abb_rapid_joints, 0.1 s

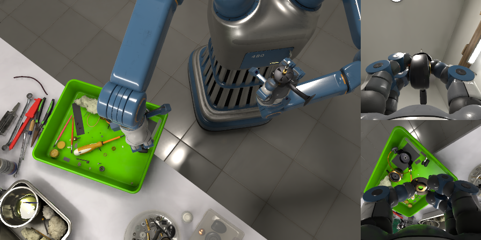R joints 17 32 -16 66 -12 76 -37, 472 -483 208, -7 -1 -100, 98 17 -7, 17, tips 0 -20 108, 15 19 109, -15 19 109. L joints 11 94 51 92 83 97 155, 429 -135 312, 5 -20 98, 49 -85 -20, 22, tips 0 23 115, 15 -22 117, -15 -22 117. Torso joints 85. Camera 687 -402 901, -31 4 -95, 14 99 0
T_ROB_R: MoveAbsJ [17.2,31.9,-16.1,66.3,-11.8,76.2,-37.2], vmax, fine, tool0;
T_ROB_R: g_MoveTo 16.6;
T_ROB_R: Set_thumb [0.0,-20.5,107.6];
T_ROB_R: Set_index [15.4,18.6,109.4];
T_ROB_R: Set_middle [-15.4,19.0,109.3];
T_ROB_L: MoveAbsJ [11.1,93.8,50.8,92.1,83.5,97.3,155.3], vmax, fine, tool0;
T_ROB_L: g_MoveTo 22.5;
T_ROB_L: Set_thumb [0.0,22.9,115.2];
T_ROB_L: Set_index [15.2,-22.1,116.8];
T_ROB_L: Set_middle [-15.2,-22.3,116.8];
Set_torso [85.4];

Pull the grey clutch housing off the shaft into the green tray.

T_ROB_R: MoveAbsJ [21.4,35.9,-15.6,64.4,-11.8,71.4,-42.6], vmax, fine, tool0;
T_ROB_R: g_MoveTo 2.0;
T_ROB_R: Set_thumb [0.0,-17.7,105.8];
T_ROB_R: Set_index [15.2,16.4,107.9];
T_ROB_R: Set_middle [-15.2,16.2,107.8];
T_ROB_L: MoveAbsJ [11.0,93.8,50.8,92.0,83.5,97.3,155.4], vmax, fine, tool0;
T_ROB_L: g_MoveTo 7.3;
T_ROB_L: Set_thumb [0.0,7.0,106.3];
T_ROB_L: Set_index [8.1,-9.9,110.6];
T_ROB_L: Set_middle [-6.4,-9.2,109.8];
